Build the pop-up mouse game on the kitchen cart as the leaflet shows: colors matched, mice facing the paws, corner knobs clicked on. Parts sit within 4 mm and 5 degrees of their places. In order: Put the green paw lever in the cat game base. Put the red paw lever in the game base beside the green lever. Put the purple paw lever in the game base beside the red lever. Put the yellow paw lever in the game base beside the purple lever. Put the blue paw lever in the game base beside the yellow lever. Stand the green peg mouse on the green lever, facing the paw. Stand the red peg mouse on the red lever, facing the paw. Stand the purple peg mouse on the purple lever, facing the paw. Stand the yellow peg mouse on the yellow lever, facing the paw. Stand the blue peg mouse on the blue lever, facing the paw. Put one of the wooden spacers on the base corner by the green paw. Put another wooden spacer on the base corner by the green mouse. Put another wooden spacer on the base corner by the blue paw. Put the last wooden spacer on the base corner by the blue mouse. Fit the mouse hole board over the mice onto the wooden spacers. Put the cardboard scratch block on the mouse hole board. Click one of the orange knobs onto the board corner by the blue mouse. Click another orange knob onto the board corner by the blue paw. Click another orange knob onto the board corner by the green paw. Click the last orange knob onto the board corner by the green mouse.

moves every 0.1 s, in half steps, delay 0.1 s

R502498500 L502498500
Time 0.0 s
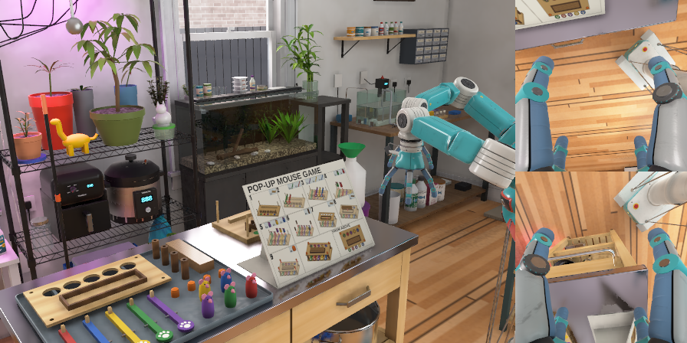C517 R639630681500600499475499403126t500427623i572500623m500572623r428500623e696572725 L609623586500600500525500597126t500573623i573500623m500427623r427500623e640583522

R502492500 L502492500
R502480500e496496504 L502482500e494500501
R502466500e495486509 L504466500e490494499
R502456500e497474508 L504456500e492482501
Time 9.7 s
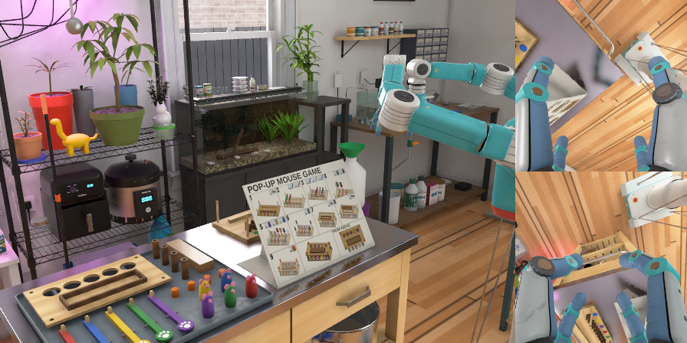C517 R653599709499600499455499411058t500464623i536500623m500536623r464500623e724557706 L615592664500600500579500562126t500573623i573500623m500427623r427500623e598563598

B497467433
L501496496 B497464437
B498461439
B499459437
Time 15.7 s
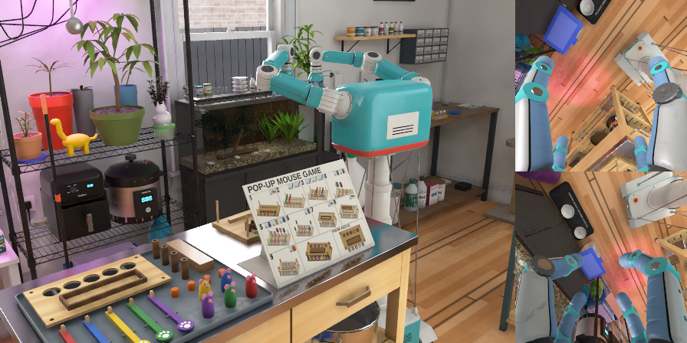C517 R574599917500600500445500416058t500464623i536500623m500536623r464500623e645557905 L532592875500600500585500553126t500573623i573500623m500427623r427500623e508563811

B518502493
B513502492
B509502492
B504502494
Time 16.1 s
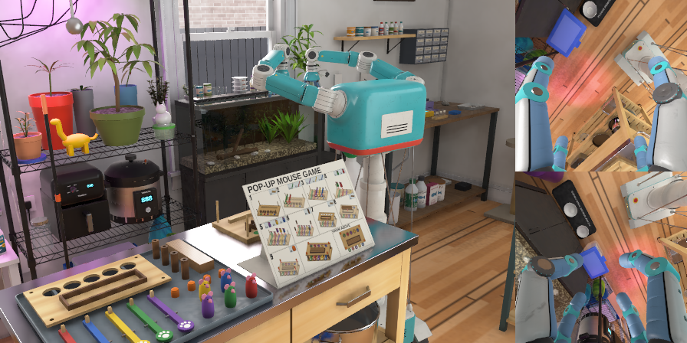C517 R571599922500600500445500416058t500464623i536500623m500536623r464500623e642557910 L529592881500600500585500553126t500573623i573500623m500427623r427500623e505563817

B502501500
B504501511
B507501524
B511502534
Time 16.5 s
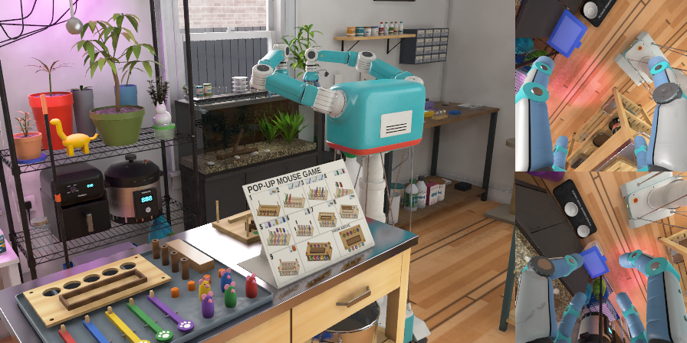C517 R568598922500600500448500415058t500464623i536500623m500536623r464500623e638557912 L527591880500600501584500555126t500573623i573500623m500427623r427500623e504563815

R496500501 L496500499 B515503540
B517505543
R498498498 B520507545
B523509548
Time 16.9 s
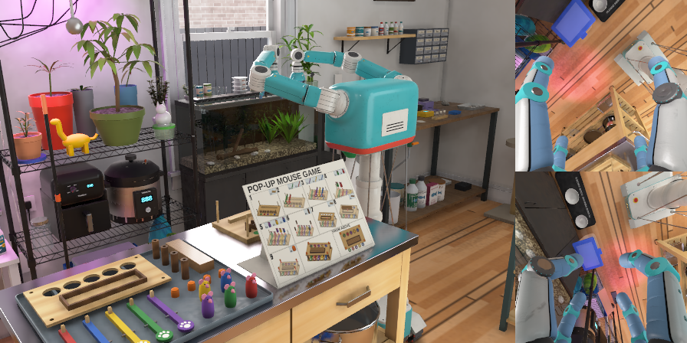C517 R545599916500600500463500407058t500464623i536500623m500536623r464500623e617557919 L513592867500600500573500569126t500573623i573500623m500427623r427500623e501563800

B524511547
B526513550
B529515554
B530518555
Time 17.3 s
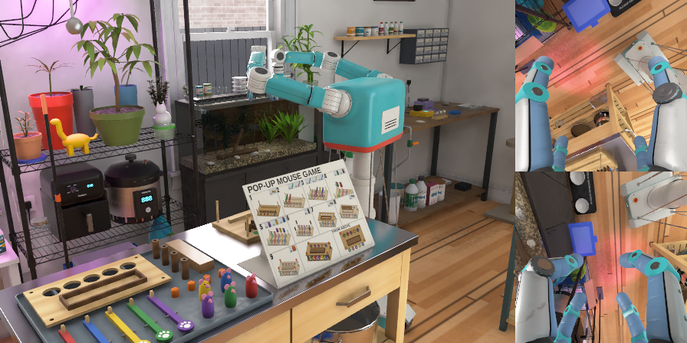C517 R519599905500600500484500401058t500464623i536500623m500536623r464500623e588557923 L497592850500600500556500583126t500573623i573500623m500427623r427500623e501563782

L498498498 B530520556
B531522555
B532525553
B532527552
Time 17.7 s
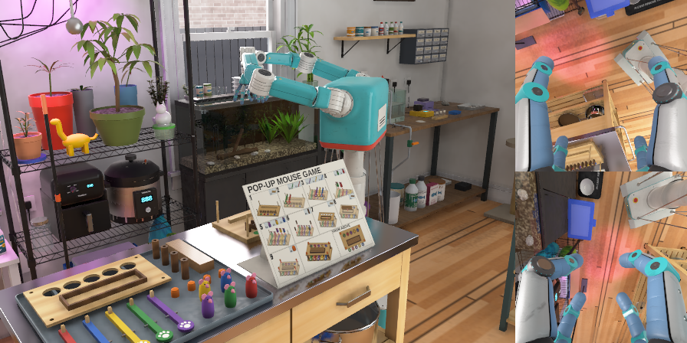C517 R493598887500600500508500400058t500464623i536500623m500536623r464500623e556557921 L485591829500600500535500594126t500573623i573500623m500427623r427500623e505563763

B531529550
B530531545
B528533538
B525535532
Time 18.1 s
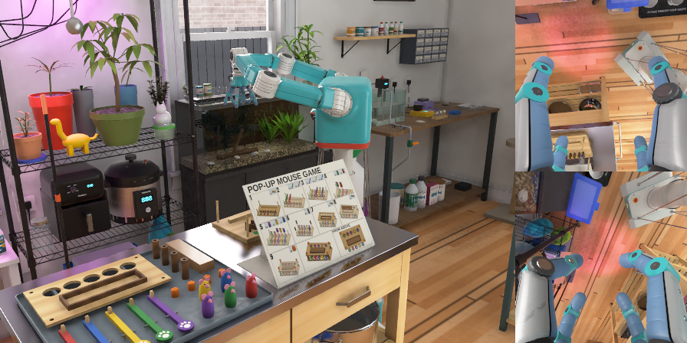C517 R473599867500600500528500404058t500464623i536500623m500536623r464500623e528557913 L478592808500600500515500599126t500573623i573500623m500427623r427500623e510563749

B521537525
B518539517
B515540508
B510541499
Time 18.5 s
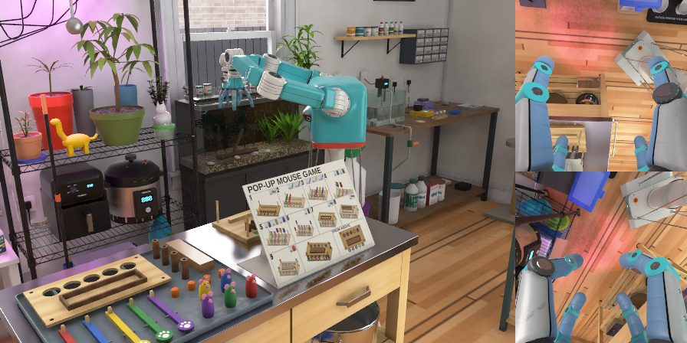C517 R463599854500600500540500408058t500464623i536500623m500536623r464500623e512557906 L474592796500600500503500600126t500573623i573500623m500427623r427500623e514563741

L504496501 B506542491
R507494502
L504496501
hold
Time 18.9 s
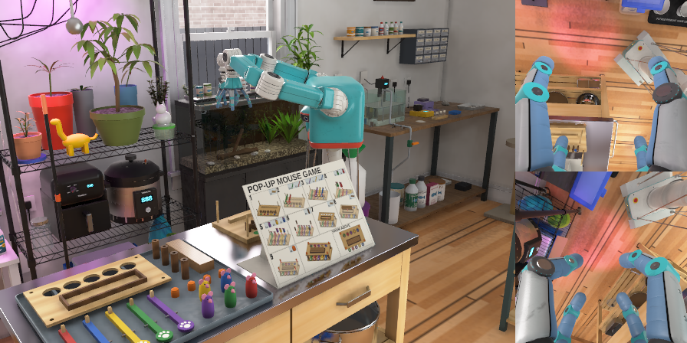C517 R462598857500600500538500407058t500464623i536500623m500536623r464500623e511557908 L472592798500600500505500600126t500573623i573500623m500427623r427500623e510563742

hold
hold
hold
hold
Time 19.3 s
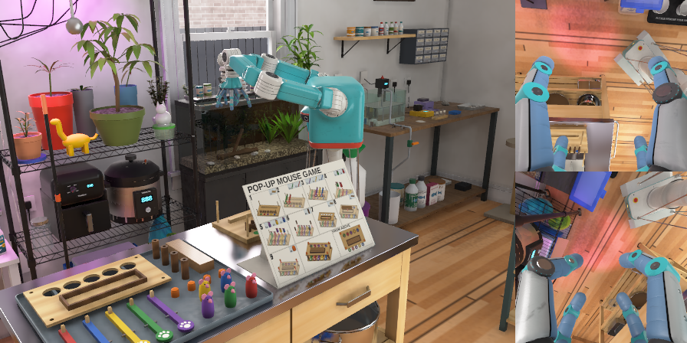C517 R462599856500600500538500407058t500464623i536500623m500536623r464500623e511557908 L472592798500600500505500600126t500573623i573500623m500427623r427500623e511563742

hold
hold
hold
B501500502
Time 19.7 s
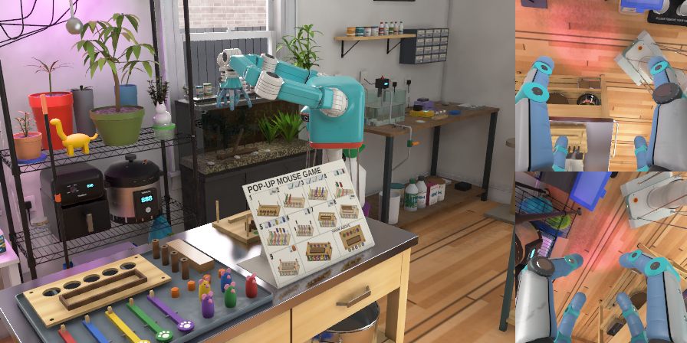C517 R462598856500600500538500408058t500464623i536500623m500536623r464500623e511557907 L472592798500600500504500600126t500573623i573500623m500427623r427500623e511563742

B503500509
B507500523
B511501533
L502498496 B514503534
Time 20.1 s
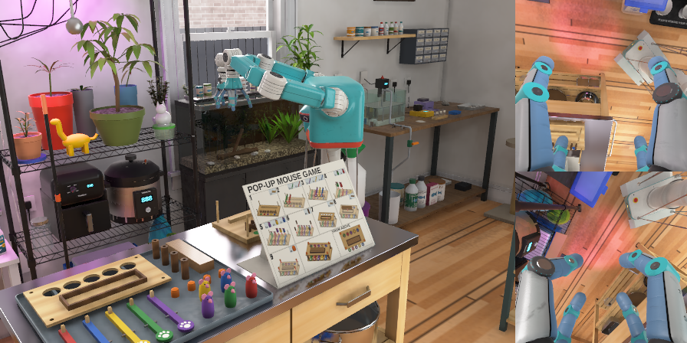C517 R458598846500600500545500411058t500464623i536500623m500536623r464500623e503557902 L473591789499600500496500600126t500573623i573500623m500427623r427500623e516563737

R497500500 B518504543
L500498500 B521506551
R501498494 B523508551
B524511551
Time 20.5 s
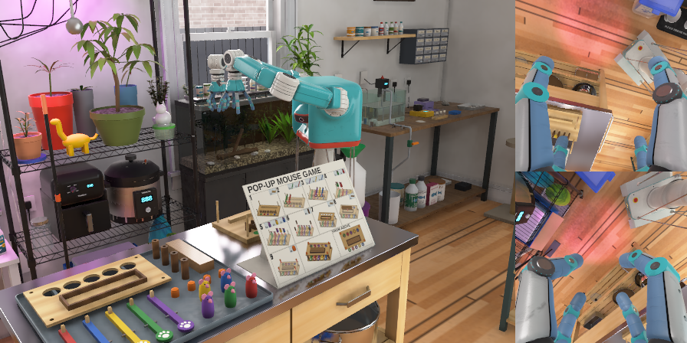C517 R451599821500600500562500422058t500464623i536500623m500536623r464500623e484557884 L477592768500600500477500597126t500573623i573500623m500427623r427500623e530563725

B525513553
R500498500 B525515552
B524518549
B521520543
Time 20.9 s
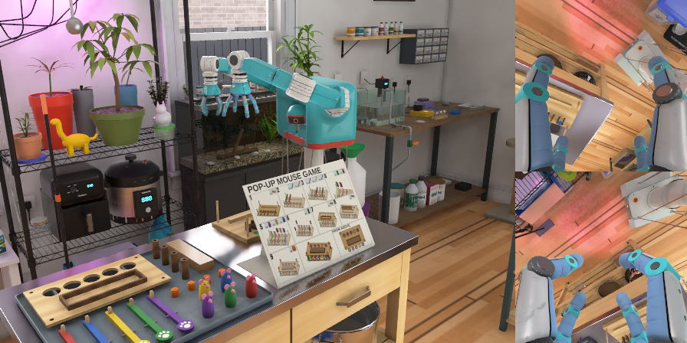C517 R447599795500600500576500436058t500464623i536500623m500536623r464500623e469557867 L483592749500600500458500591126t500573623i573500623m500427623r427500623e541563718

B518522536
B515525527
B512527517
B507528506
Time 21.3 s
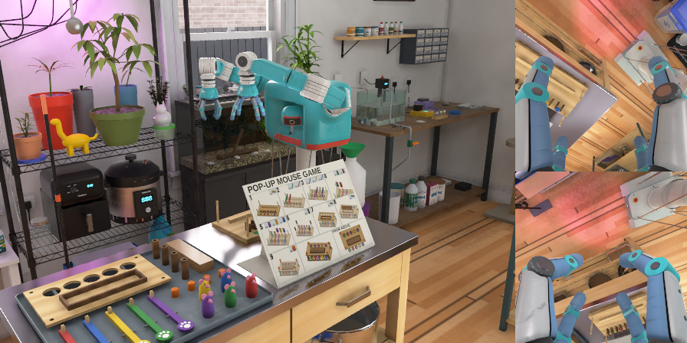C517 R447599771500600500587500450058t500464623i536500623m500536623r464500623e455557842 L491592732500600500442500582126t500573623i573500623m500427623r427500623e556563712

R503496504 B502530493
R503494510 B499530486
L503494508 B502530490
B508529498
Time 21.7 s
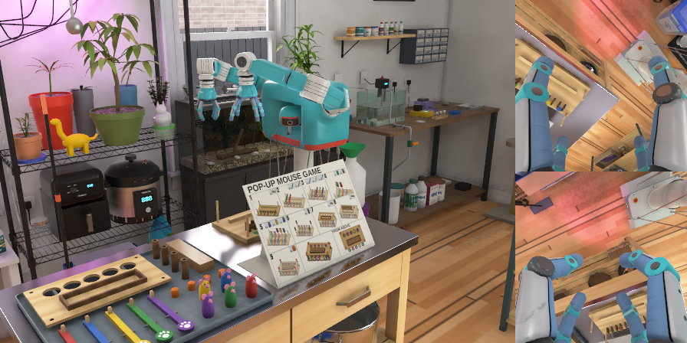C517 R446598771500600499587499451058t500464623i536500623m500536623r464500623e453557841 L490591731500600500442500581126t500573623i573500623m500427623r427500623e555563711

B516529489
B523529482
B529528480
B535528478
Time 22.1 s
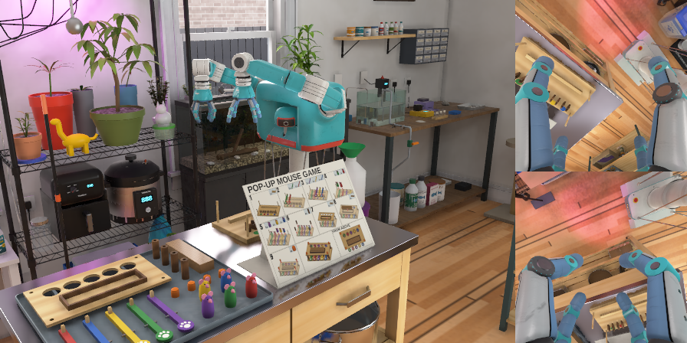C517 R438599761500600500588499453058t500464623i536500623m500536623r464500623e444557833 L483592723500600500440500580126t500573623i573500623m500427623r427500623e549563704

B541527477
B547526477
B552525477
B556524477
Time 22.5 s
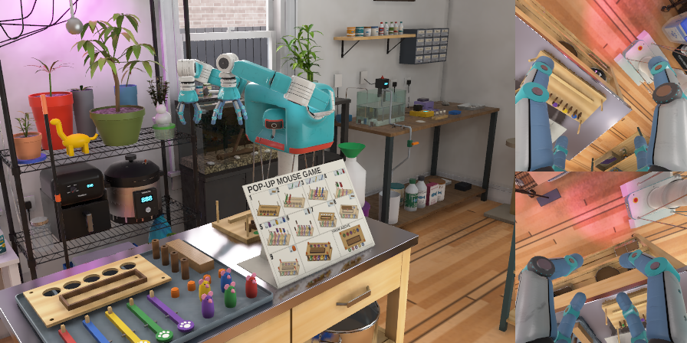C517 R422599749500600500588500453058t500464623i536500623m500536623r464500623e428557820 L467592711500600500440500580126t500573623i573500623m500427623r427500623e533563692

B560523477
B563522477
B567521477
B569519477
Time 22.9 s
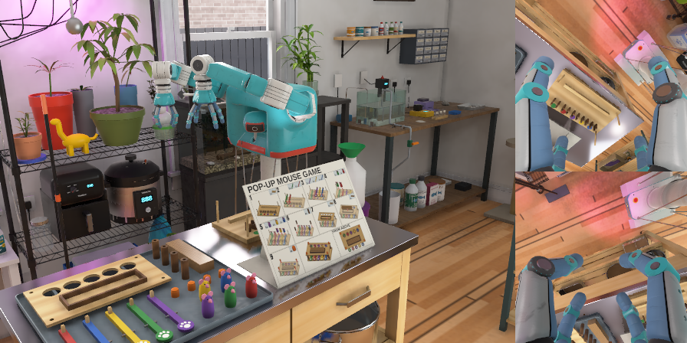C517 R400598732500600500588500453058t500464623i536500623m500536623r464500623e405557803 L445591694499600500440500580126t500573623i573500623m500427623r427500623e510563675

B570518477
B571517477
B571516477
B571514477
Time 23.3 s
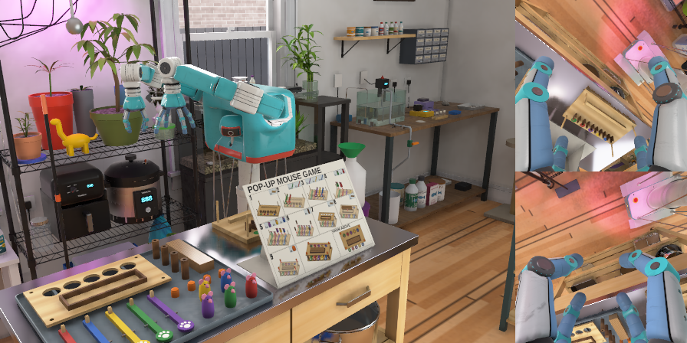C517 R375599713500600500588500453058t500464623i536500623m500536623r464500623e380557784 L420592675500600500440500580126t500573623i573500623m500427623r427500623e485563656

B570513477
B568512477
B567511477
R502496504 B564510477
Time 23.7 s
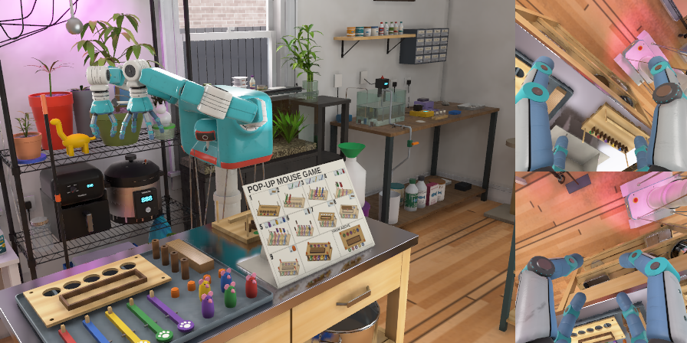C517 R350599694500600500588500453058t500464623i536500623m500536623r464500623e356557766 L395592656500600500440500580126t500573623i573500623m500427623r427500623e461563638

B560509477
B556508477
L502496504 B552507477
B548506477
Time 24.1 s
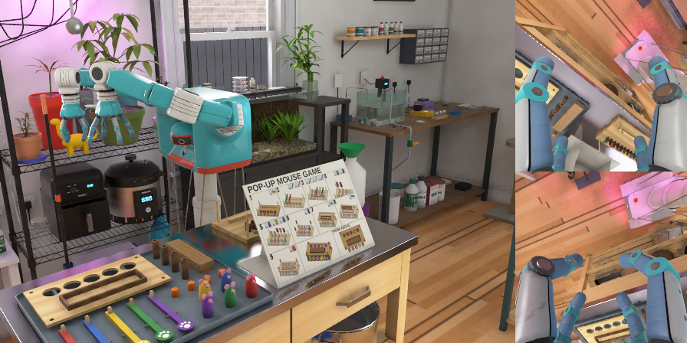C517 R330599679500600500588500453058t500464623i536500623m500536623r464500623e335557751 L375592641500600500440500580126t500573623i573500623m500427623r427500623e441563623

B542505477
B536505477
B531504477
B524504478
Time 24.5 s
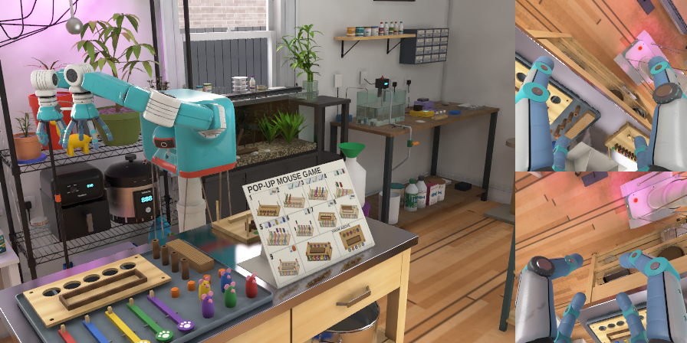C517 R316599669500600500588500453058t500464623i536500623m500536623r464500623e322557741 L361592631500600500440500580126t500573623i573500623m500427623r427500623e427563613

B518504479
B511503483
B505503486
L506496503
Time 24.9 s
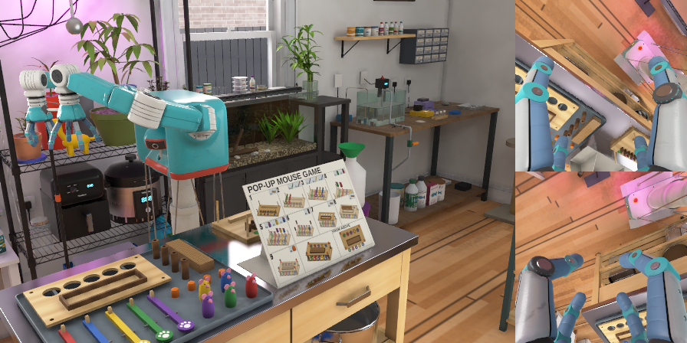C517 R310599669500600500587500450058t500464623i536500623m500536623r464500623e318557741 L353592630500600500443500582126t500573623i573500623m500427623r427500623e419563609

hold
hold
hold
hold
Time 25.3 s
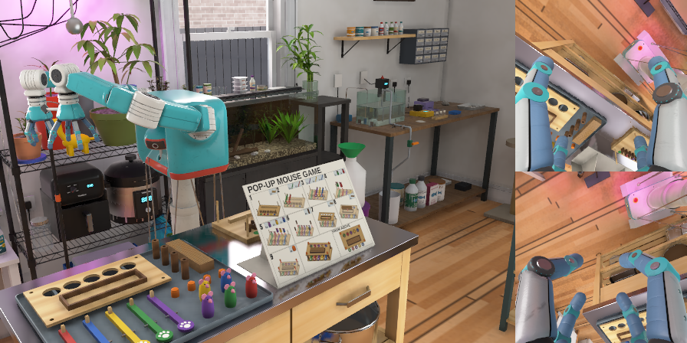C517 R310599670500600500586500449058t500464623i536500623m500536623r464500623e318557741 L353592630500600500443500582126t500573623i573500623m500427623r427500623e418563609

hold
hold
B500500503
B499500512
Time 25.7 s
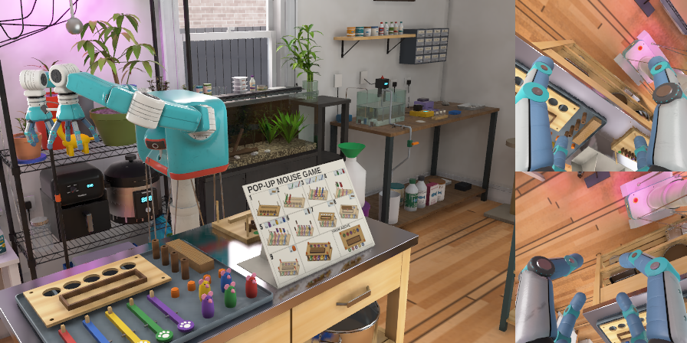C517 R310599670500600500586500449058t500464623i536500623m500536623r464500623e318557741 L353592630500600500443500582126t500573623i573500623m500427623r427500623e418563609

B499500527
L506496501 B498500543
R506496499 B497502554
R504496500 L504498500 B497504563
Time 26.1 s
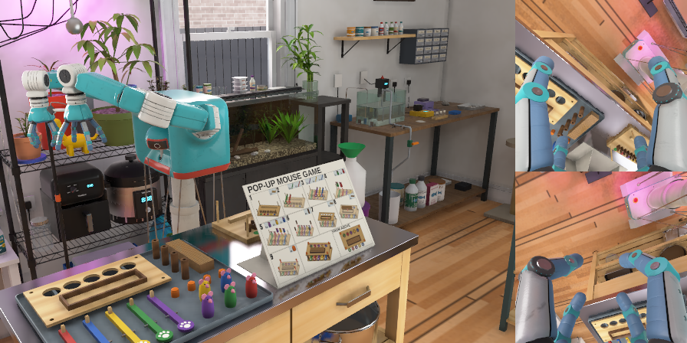C517 R318599660500600500591500459058t500464623i536500623m500536623r464500623e318557732 L366592625500600500434500576126t500573623i573500623m500427623r427500623e432563611

R502498498 B497506569
B496508571
B496510571
B497513569
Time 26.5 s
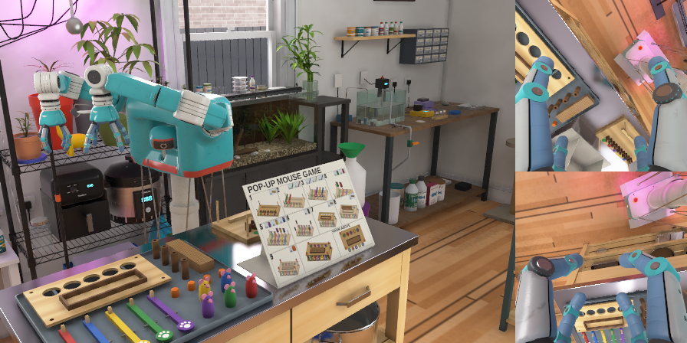C517 R336599644500600500598500478058t500464623i536500623m500536623r464500623e322557714 L389592619500600500421500561126t500573623i573500623m500427623r427500623e458564619

B497516564
L500498498 B498518555
B500519546
B501521532
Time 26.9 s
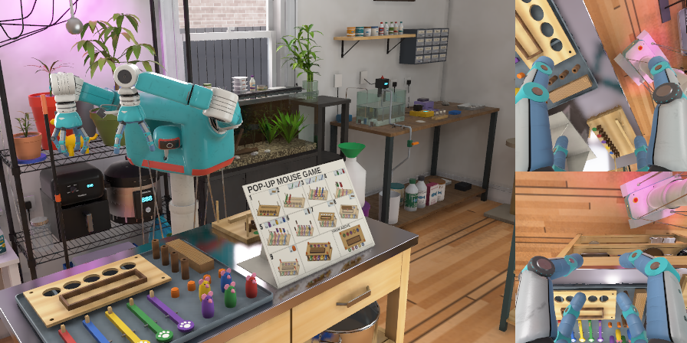C517 R352599634500600500600500494058t500464623i536500623m500536623r464500623e327557701 L409592618500600500412500548126t500573623i573500623m500427623r427500623e476563629

B502523515
R497498501 L497498503 B503523508
B503524503
L500496504 B503524502
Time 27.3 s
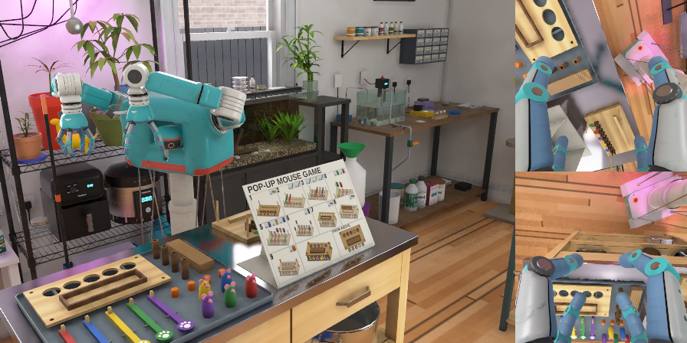C517 R354599632500600500600500497058t500464623i536500623m500536623r464500623e328557698 L412592618500600500411500545126t500573623i573500623m500427623r427500623e479563631

R500496504 B503524505
B503525506
B503525508
L503496503 B502525510
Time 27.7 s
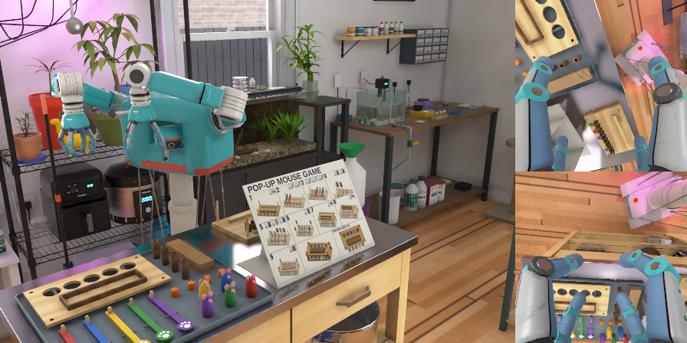C517 R356599631500600500600500499058t500464623i536500623m500536623r464500623e328557697 L414592617500600500410500543126t500573623i573500623m500427623r427500623e481563632

B502525512
B502526516
B502526514
B502527516
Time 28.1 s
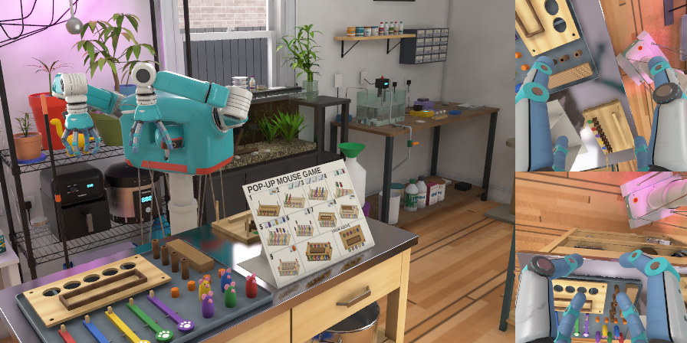C517 R360599629500600500600500503058t500464623i536500623m500536623r464500623e329557694 L418592618500600500408500540126t500573623i573500623m500427623r427500623e484563635

B502527517
B502528516
B502529517
B502530517
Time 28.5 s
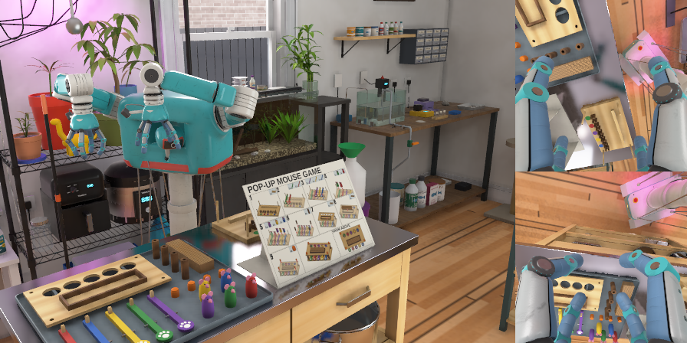C517 R366599627500600500600500508058t500464623i536500623m500536623r464500623e332557690 L424592619500600500406500535126t500573623i573500623m500427623r427500623e489563639

B502531516
B502531516
B501532516
B501533516
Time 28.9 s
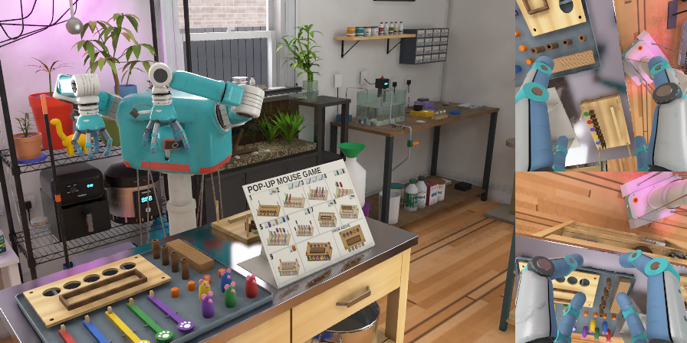C517 R370599624500600500599500513058t500464623i536500623m500536623r464500623e334557686 L429592619500600500405500531126t500573623i573500623m500427623r427500623e494563642

R501496503 B501533520
B502534516
L502498501 B502535515
B501536509
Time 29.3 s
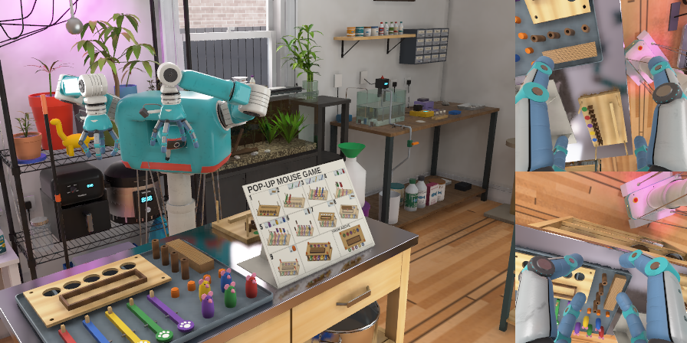C517 R378599622500600500598500519058t500464623i536500623m500536623r464500623e337557681 L437592620500600500403500524126t500573623i573500623m500427623r427500623e499563647

B501536508
B501536513
B501537511
B501537510
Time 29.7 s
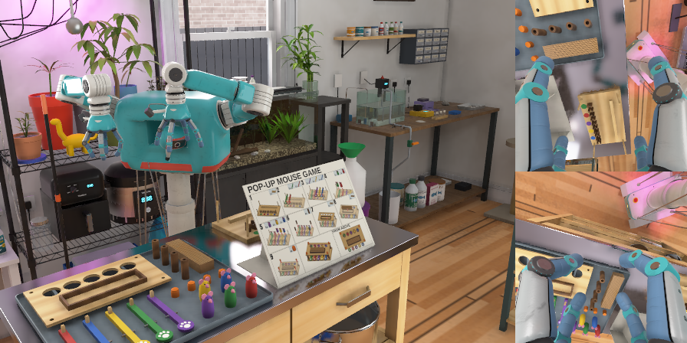C517 R380599621500600500598500521058t500464623i536500623m500536623r464500623e338557679 L440592621500600500402500522126t500573623i573500623m500427623r427500623e501563650

B501538509
B501538506
B501539505
hold
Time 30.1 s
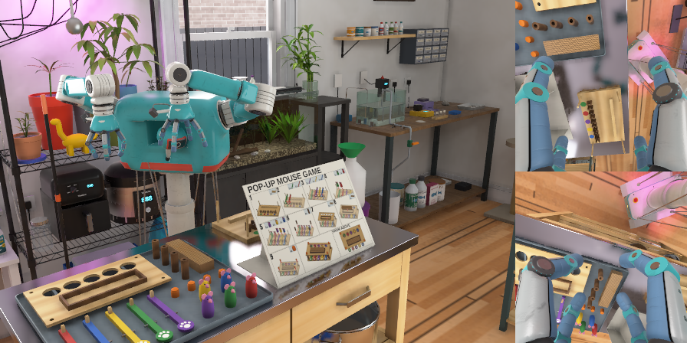C517 R383599620500600500597500524058t500464623i536500623m500536623r464500623e339557677 L442592621500600500402500520126t500573623i573500623m500427623r427500623e503563652

L499498502
B500539500
B500539501
hold
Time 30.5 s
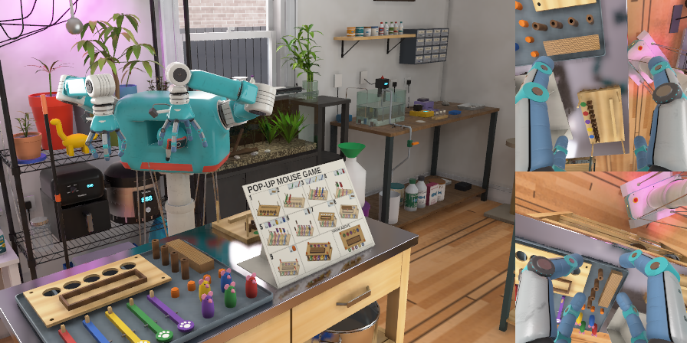C517 R382599620500600500597500523058t500464623i536500623m500536623r464500623e339557677 L441592621500600500402500520126t500573623i573500623m500427623r427500623e503563652

B501539504
B501539504
B501540502
B500540502
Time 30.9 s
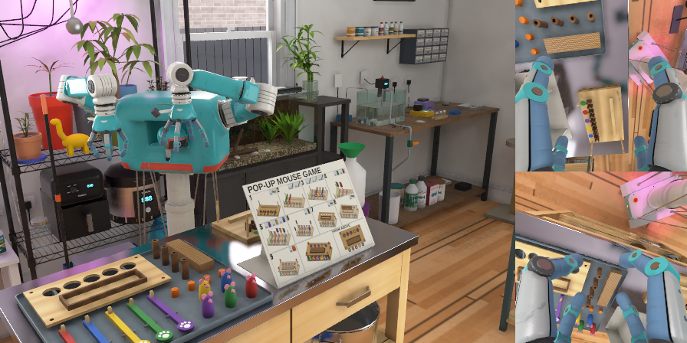C517 R384599620500600500597500525058t500464623i536500623m500536623r464500623e340557676 L443592622500600500402500519126t500573623i573500623m500427623r427500623e504563653

B500540504
B500540507
B501540507
B501540507
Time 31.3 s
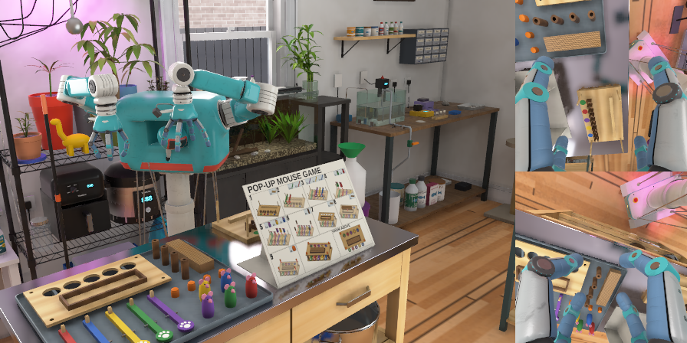C517 R386599619500600500596500527058t500464623i536500623m500536623r464500623e341557675 L445592622500600500401500517126t500573623i573500623m500427623r427500623e506563655

B501541502
B500541502
B500541505
B500541509
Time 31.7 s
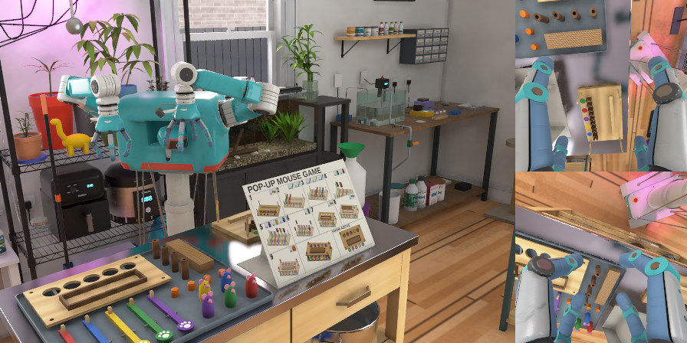C517 R387599619500600500596499527058t500464623i536500623m500536623r464500623e342557674 L446592622500600500401500516126t500573623i573500623m500427623r427500623e506563655

B500541510
B500542511
L500496503 B500542511
B500543508
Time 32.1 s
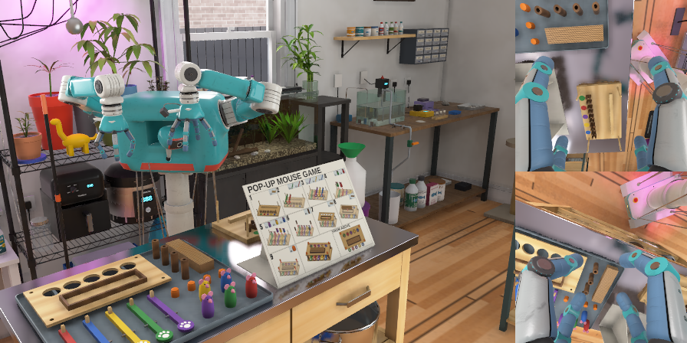C517 R390599618500600500595500530058t500464623i536500623m500536623r464500623e343557672 L449592624500600500401500513126t500573623i573500623m500427623r427500623e508563658

B500543509
B500544509
B500544508
B500544508
